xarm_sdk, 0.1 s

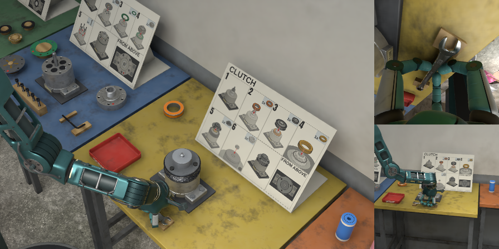R 461 -51 827, -9 18 -98, -84 -54 -3, 13, tips 0 -20 138, 10 6 133, -11 6 133. Camera 443 -976 2177, 10 69 -72, 99 -14 0
arm.set_servo_cartesian([461.2, -50.5, 827.2, -178.4, 11.6, -56.8])
arm.set_gripper_position(73)
arm.move_thumb(0.0, -19.7, 137.6)
arm.move_index(10.3, 5.9, 132.7)
arm.move_middle(-10.6, 6.1, 133.1)

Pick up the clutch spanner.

arm.set_servo_cartesian([461.2, -50.6, 827.4, -178.4, 11.6, -56.8])
arm.set_gripper_position(1)
arm.move_thumb(0.0, -16.7, 135.6)
arm.move_index(8.5, 5.1, 131.6)
arm.move_middle(-8.8, 5.4, 132.0)
